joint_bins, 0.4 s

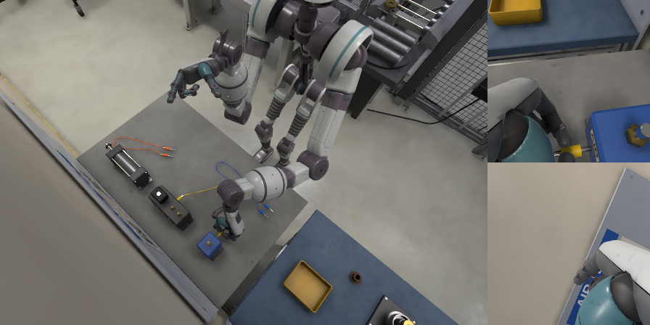R joints 55 -13 -12 135 -7 -83 97, 672 -10 1445, 67 73 10, 74 -67 -11, 85, tips 21 -14 152, 22 129 153, 8 55 93. L joints 54 19 -25 86 9 -102 127, 838 247 890, 45 -31 -84, 14 -90 41, 0, tips 24 -42 133, 27 -69 136, 9 -55 79. Torso joints 516. Base. Camera 997 446 2110, -35 -26 -90, -67 74 5

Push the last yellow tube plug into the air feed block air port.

128 128 128 127 128 129 128 183 128 128 128 128 128 128 128 128 128 132 128 125 122 130 129 130 1 128 125 126 128 130 126 128 127 127 128 128 128 128
